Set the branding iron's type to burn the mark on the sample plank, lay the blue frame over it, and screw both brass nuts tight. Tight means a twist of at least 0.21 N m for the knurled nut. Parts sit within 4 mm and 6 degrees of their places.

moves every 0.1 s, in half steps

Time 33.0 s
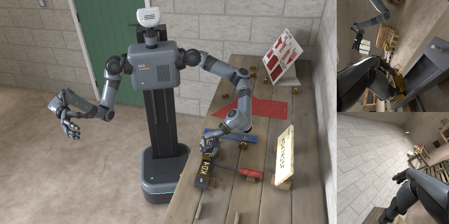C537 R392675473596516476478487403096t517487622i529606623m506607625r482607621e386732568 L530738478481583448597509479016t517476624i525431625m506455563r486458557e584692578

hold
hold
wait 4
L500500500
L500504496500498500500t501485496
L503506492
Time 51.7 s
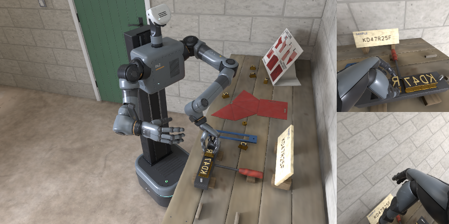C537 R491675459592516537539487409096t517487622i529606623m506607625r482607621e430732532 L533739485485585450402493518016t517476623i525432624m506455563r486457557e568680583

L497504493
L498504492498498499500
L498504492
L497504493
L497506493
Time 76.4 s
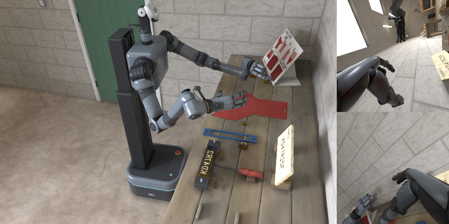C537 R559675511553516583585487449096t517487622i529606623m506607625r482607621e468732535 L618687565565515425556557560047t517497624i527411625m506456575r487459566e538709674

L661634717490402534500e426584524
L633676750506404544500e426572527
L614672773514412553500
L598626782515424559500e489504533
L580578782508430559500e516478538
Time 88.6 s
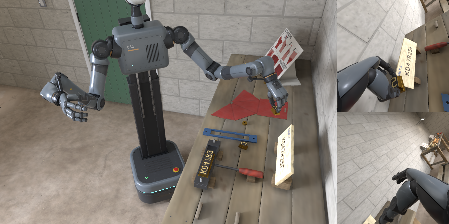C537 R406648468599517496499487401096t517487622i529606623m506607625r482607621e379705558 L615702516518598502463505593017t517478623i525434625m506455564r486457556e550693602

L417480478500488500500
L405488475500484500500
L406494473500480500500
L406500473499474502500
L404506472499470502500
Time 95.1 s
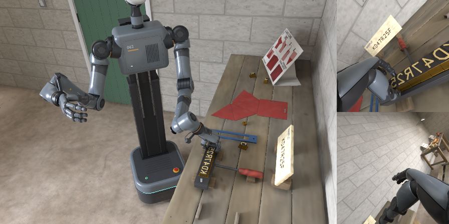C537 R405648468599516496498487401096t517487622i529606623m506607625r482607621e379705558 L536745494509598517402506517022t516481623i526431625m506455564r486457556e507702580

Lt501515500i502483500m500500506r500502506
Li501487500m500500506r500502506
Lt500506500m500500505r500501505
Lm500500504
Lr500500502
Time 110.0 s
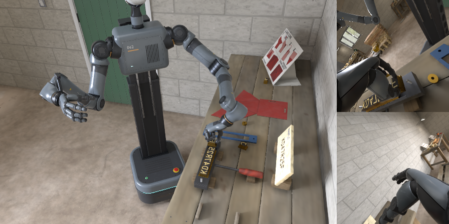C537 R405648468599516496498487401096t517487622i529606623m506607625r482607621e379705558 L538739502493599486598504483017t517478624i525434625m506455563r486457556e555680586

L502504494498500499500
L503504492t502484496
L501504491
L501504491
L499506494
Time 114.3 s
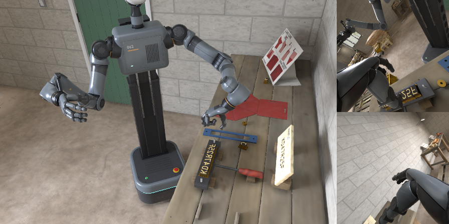C537 R405648468599516496498487401096t517487622i529606623m506607625r482607621e379705559 L538713499494599485598504483042t517494619i527413620m506456575r487459566e560671586

B500500481
R497500501 L498500499 B500500466
B500500453
R493502500 L494498498 B500500444
B500500436
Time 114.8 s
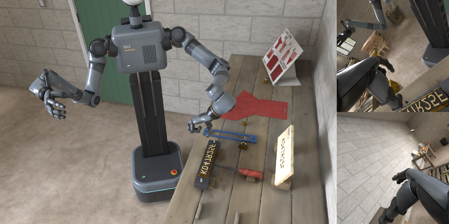C537 R380648476597516481483487402096t517487622i529606623m506607625r482607621e371705568 L517713486491599487594504467042t517494619i527413620m506456575r487459566e553672570

L497498501 B500500431
R499498502 B500500427
B500500425
B500500427
B500500431
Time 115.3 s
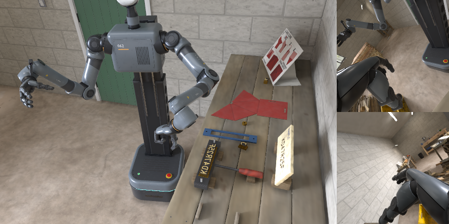C537 R342648499588516455457487411096t517487622i529606623m506607625r482607621e358705590 L476713471488599490582504443042t517494619i527413620m506456575r487459566e535672542

L500500500 B500500438
B500500447
B500500458
R506500499 L504500500 B500500470
B500500483
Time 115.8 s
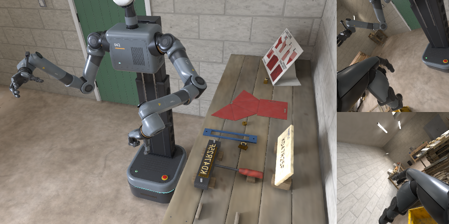C537 R323648518579516441442487420096t517487622i529606623m506607625r482607621e353705607 L450713468487599492571504430043t517494619i527413620m506456575r487459566e518671526

R504498498 L506500499 B501500495
R504498498 B507500501
L503502499 B515500501
B524500500
B532500500
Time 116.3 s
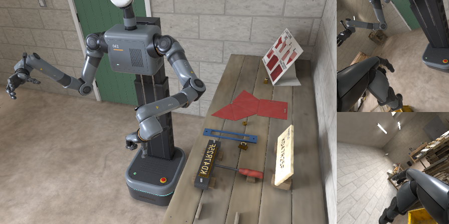C537 R321648511579516440442486420096t517487622i529606623m506607625r482607621e351705602 L447713461486599491571504430043t517494619i527413620m506456575r487459566e515672520

L496502495 B540500500
B547500500
B553500500
B557500500
B561500500
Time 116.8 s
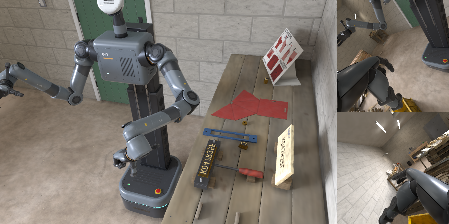C537 R311648484579516440442487420096t517487622i529606623m506607625r482607621e342705576 L438713434486599492571504430043t517494619i527413620m506456575r487459566e506672495

B564500500
B566500500
B567500500
B566500500
B564500500
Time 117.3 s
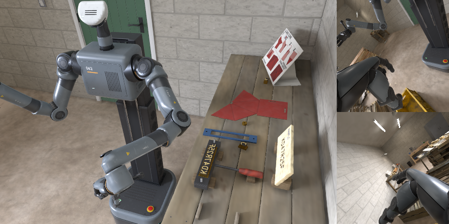C537 R298648449579516440442487420096t517487622i529606623m506607625r482607621e330705542 L425713399486599492571504430043t517494619i527413620m506456575r487459566e494672461

B561500501
B557500501
B551500500
B546500500
B539500500
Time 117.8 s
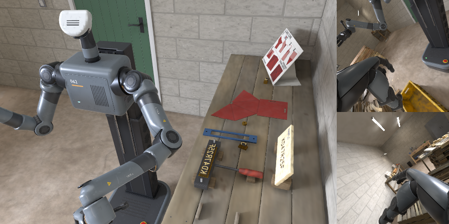C537 R289649421579516441442487420096t517487622i529606623m506607625r482607621e320705513 L416713371486599492571504430043t517494619i527413620m506456575r487459566e484672432

B531500500
B523500500
B514500500
hold
B500500504
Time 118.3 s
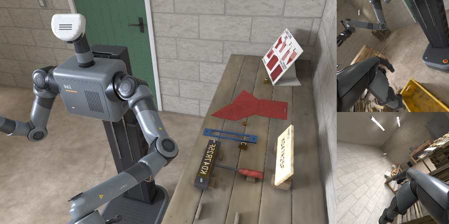C537 R286649413579516441442487419096t517487622i529606623m506607625r482607621e317705503 L413713363486599492571504430043t517494619i527413620m506456575r487459566e480672422

B500500510
B500500518
B500500526
R502502494 L502502497 B500500533
R504500498 L504500500 B500500540
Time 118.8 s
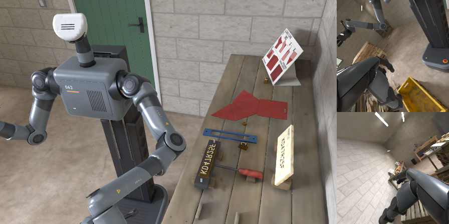C537 R294649404583516447448487415096t517487622i529606623m506607625r482607621e318705496 L425713364487599491576504435043t517494619i527413620m506456575r487459566e487672427

B500500545
B500500550
B500500555
R501500498 L501500498 B500500561
B500500566
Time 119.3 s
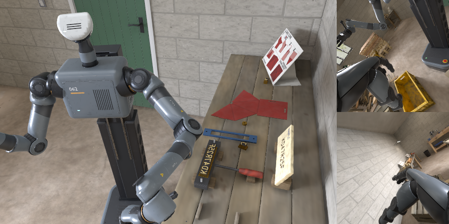C537 R323648382593516467469487406096t517487622i529606623m506607625r482607621e325705479 L459713372490599488589504454043t517494619i527413620m506456575r487459566e504671446

B500500570
B500500574
R502498501 L501500503 B500500577
B500500579
B500500581
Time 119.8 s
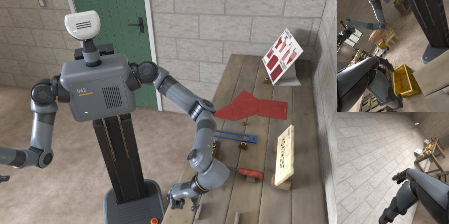C537 R367648363599516495497487401096t517487622i529606623m506607625r482607621e339705457 L500713394493599486598504482043t517494619i527413620m506456575r487459566e521672476

B500500583
B500500583
B500500583
B500500582
B500500581
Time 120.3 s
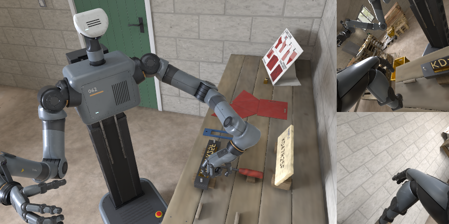C537 R418648359595516526528487405096t517487622i529606623m506607625r482607621e362705439 L534713429498599484599504513043t517494619i527413620m506456575r487459566e529672514

B500500579
B500500576
B500500572
B500500568
B500500564
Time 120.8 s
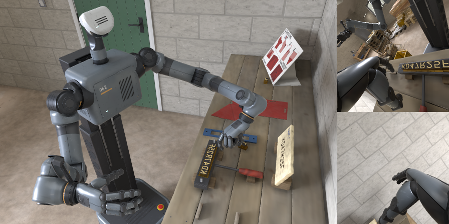C537 R462648368584516551554487417096t517487622i529606623m506607625r482607621e387705429 L554713468503599484591504540043t517494619i527413620m506456575r487459566e525672549

B500500560
B500500554
R498500499 B500500548
B500500542
R497500498 L499498497 B500500535
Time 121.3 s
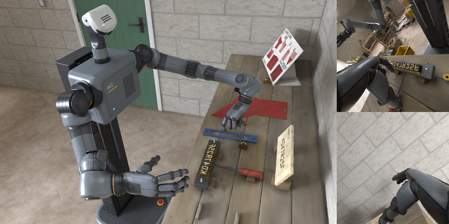C537 R489648381573516567568487428096t517487622i529606623m506607625r482607621e405705427 L561713497506599485582504557043t517494619i527413620m506456575r487459566e517672572

B500500529
B500500522
R498500499 L498500499 B500500515
R497500498 L499500497 B500500507
hold
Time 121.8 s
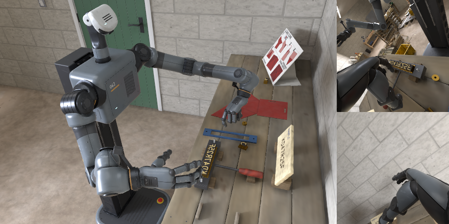C537 R497648386569516571573487433096t517487622i529606623m506607625r482607621e412705427 L562713506507599485578504562043t517494619i527413620m506456575r487459566e513672580

hold
hold
hold
hold
L509492513500496500500
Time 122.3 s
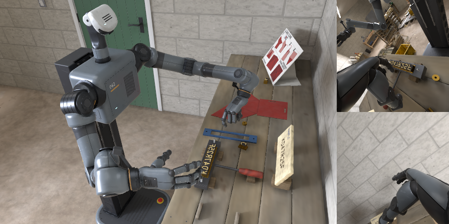C537 R497648386569516571573487433096t517487622i529606623m506607625r482607621e412705427 L562713506507599485578504562043t517494619i527413620m506456575r487459566e513672580

L518488528502488501500
L521496542503480502500
L523510550505474503500
L517520551507470504500
L510526549507466504500
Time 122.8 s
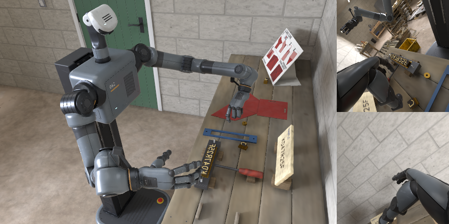C537 R497648386569516571573487433096t517487622i529606623m506607625r482607621e412705427 L568715519506599492562503578043t517494619i527413620m506456575r487459566e510671587

L504532543505466503500
L500538540505468503500
L496546540504468505500
L495552537504468505500
L495564537504468505500
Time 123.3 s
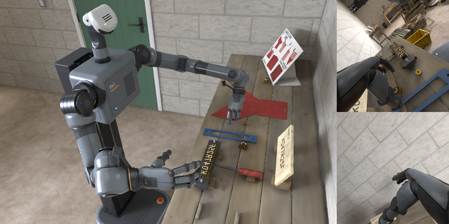C537 R497648386569516571573487433096t517487622i529606623m506607625r482607621e412705427 L567727530504600498534500594043t517494619i527413620m506456575r487459566e502674597

L494576536504470505500
L494586532502476504500
L497586524501482503500e485520502
L498570515
L500546507500496500500
